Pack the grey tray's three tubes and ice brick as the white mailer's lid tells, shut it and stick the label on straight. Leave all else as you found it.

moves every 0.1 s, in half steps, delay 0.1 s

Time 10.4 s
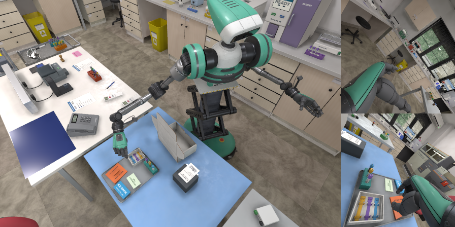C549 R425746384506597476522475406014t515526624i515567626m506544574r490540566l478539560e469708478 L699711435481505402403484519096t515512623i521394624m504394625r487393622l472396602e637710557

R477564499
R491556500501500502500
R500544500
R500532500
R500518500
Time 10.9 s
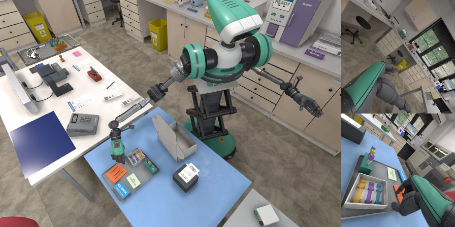C549 R421761384506597477523476406014t515526624i515567626m506544574r490540566l478539560e470708473 L699711435481505402403484519096t515512623i521394624m504394625r487393622l472396602e637710557

hold
hold
hold
R497498506
R493500513
R488500523
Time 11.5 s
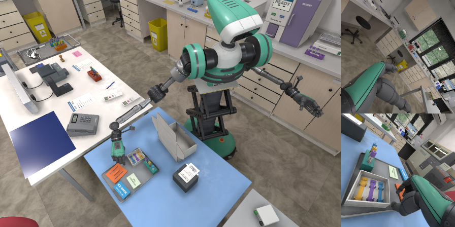C549 R421762385505597477523476406014t515527624i515567626m506544574r490540566l478539560e470708473 L699711435481505402403484518096t515512623i521394624m504394625r487393622l472396602e637710557

R485500534
R476502548
R470504558t498492502
R465504565
R466500570t500499500
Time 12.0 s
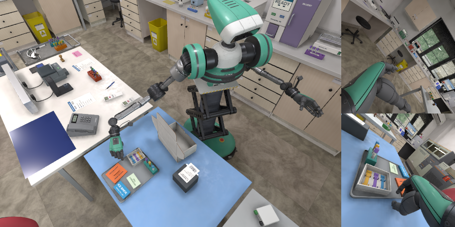C549 R415762395505597476522476406014t515526625i515567626m506544574r490540566l478539560e468707479 L699711435481505402403484519096t515512623i521394624m504394625r487393622l472396602e637710557

R463500573
R462498576
R461498574
R463500573
R466502567
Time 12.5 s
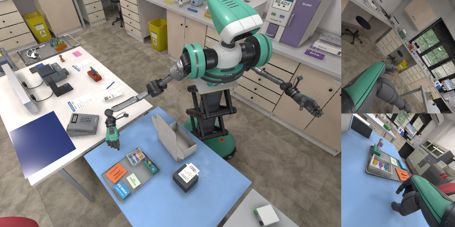C549 R406762414505597476522476406014t515526624i515567626m506544574r490540566l478539560e466704485 L699711435481505402403484519096t515512623i521394624m504394625r487393622l472396602e637710557

R470502560
R474500549
R478498539
R486500528
R490500519
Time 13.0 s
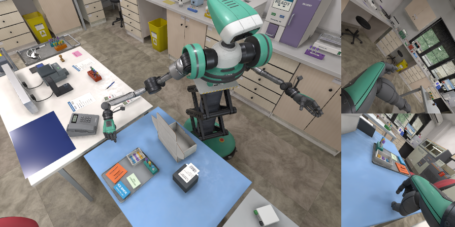C549 R399762427505597476522476406014t515526624i515567626m506544574r490540566l478539560e463700486 L699711435481505402403484519096t515512623i521394624m504394625r487393622l472396602e637710557

hold
hold
R500500500
hold
hold
R502484499
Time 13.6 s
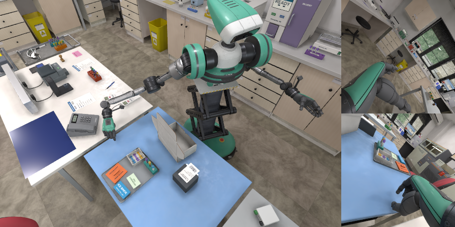C549 R398762428505597476522476406014t515526624i515567626m506544574r490540566l478539560e462700486 L699711435481505402403484519096t515512623i521394624m504394625r487393622l472396602e637710557

R503466496
R503440496
R502420499
R502406499
R502404499
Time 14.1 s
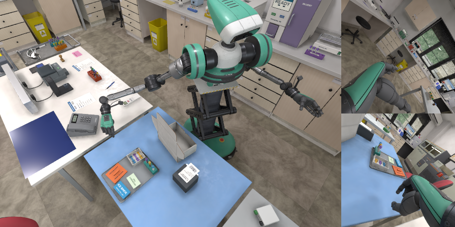C549 R398747428505597477522476406014t515526624i515567626m506544574r490540566l478539560e463700493 L699711435481505402403484518096t515512623i521394624m504394625r487393622l472396602e637710557

R502414499
R501432502502500499500e489482517
R500460500e492486511
hold
hold
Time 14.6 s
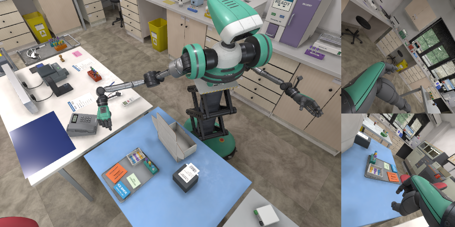C549 R399733428505597477522477405014t515526624i515567626m506544574r490540566l478539560e462697496 L699711435481505402403484518096t515512623i521394624m504394625r487393622l472396602e637710557

hold
hold
hold
R512508477
R526520451
R537530427
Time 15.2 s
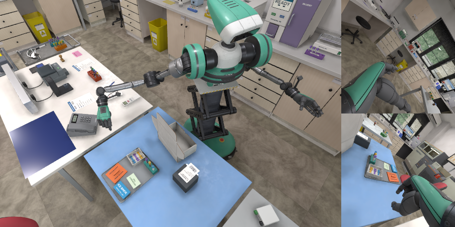C549 R400734425505597477522477405014t515526624i515567626m506544574r490540566l478539560e462698495 L699711435481505402403484519096t515512623i521394624m504394625r487393622l472396602e637710557

R541532418
R544534411
R544534411
R546534410
R545534413
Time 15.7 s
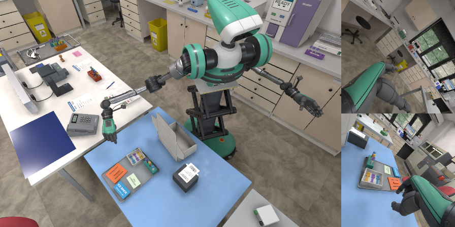C549 R411743404505597478522477405014t515526624i515567626m506544574r490540566l478539560e465703487 L699711435481505402403484518096t515512623i521394624m504394625r487393622l472396602e637710557

R545534413
R543536417
R532542434
R521550459
R511554483
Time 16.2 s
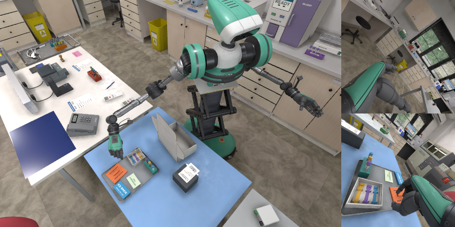C549 R421753385505597478523477405014t515526624i515567626m506544574r490540566l478539560e467706476 L699711435481505402403484518096t515512623i521394624m504394625r487393622l472396602e637710557

R504550495
R500540500
R498528501
R500514500
hold
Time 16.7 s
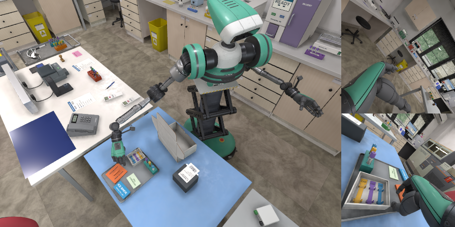C549 R422762383505597477522477405014t515526624i515567626m506544574r490540566l478539560e469707473 L699711435481505402403484519096t515512623i521394624m504394625r487393622l472396602e637710557

hold
hold
R500506500
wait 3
R499508503
R497510506
R494510510
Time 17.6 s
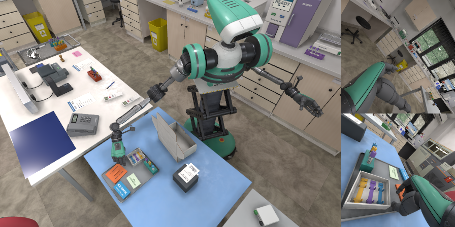C549 R422763384505597477523477405013t515527624i515567626m506544574r490540566l478539560e469707473 L699711435481505402403484519096t515512623i521394624m504394625r487393622l472396602e637710557

R492510514t499498501
R492508518
R491506521t498494502
R493506516t497491502
R496506509500500500500t497489502
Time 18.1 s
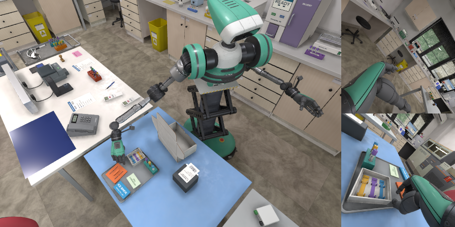C549 R420763387505597477522477405006t517534623i515567626m506544574r490540566l478539560e469707474 L699711435481505402403484518096t515512623i521394624m504394625r487393622l472396602e637710557

Rt496487502
Rt496485502
Rt496484502
R497498504t496482502
R499486503500500500500t496481502
R498478505505502502500t496482502
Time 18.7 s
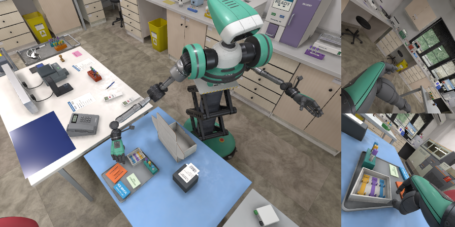C549 R420763387505597477522476405012t515529624i515567626m506544574r490540566l478539560e469707475 L699711435481505402403484518096t515512623i521394624m504394625r487393622l472396602e637710557

R498482513513504502500t497489501
R499490519521508504500t498494501
R498500522525510504500t500502500e484484525
R497504520525510504500t502510499e483482519
R496510518520508503500t503511499
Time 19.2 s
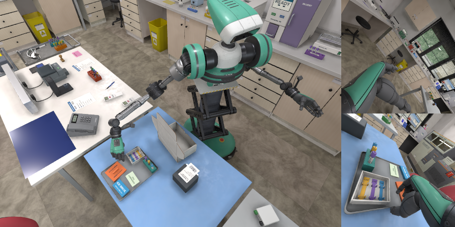C549 R419760391502600491517491402024t513516626i515567626m506544574r490540566l478539560e466704480 L699711435480505402403484519096t515512623i521394624m504394625r487393622l472396602e637710557

R499514510513506502500t502508499
R500516504
R500514500
hold
R500502500
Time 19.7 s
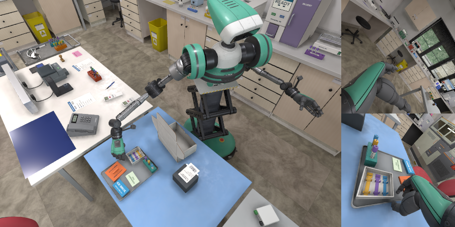C549 R419764393500600499514499401014t515526624i515566626m506544574r490540566l478539560e465704480 L699711435481505402403484518096t515512623i521394624m504394625r487393622l472396602e637710557

hold
hold
R499500503i500501500
R497500506
R494500510
R491500517
